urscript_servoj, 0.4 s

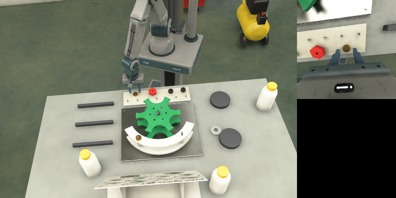R joints -7 24 -16 135 17 23 -45, 407 -47 31, 0 0 -100, 37 -93 0, 42. Torso joints 550. Base. Camera 1307 450 1259, -56 -26 -79, -34 94 -7
servoj([-0.1175, 0.4107, -0.2836, 2.3552, 0.2880, 0.4034, -0.7845])
rq_move(158)
set_torso([0.550])
set_base([0.000, 0.000, 0.0000])

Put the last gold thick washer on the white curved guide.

servoj([-0.0960, 0.4437, -0.2605, 2.3524, 0.3070, 0.3737, -0.8022])
set_base([0.000, 0.000, -0.0003])
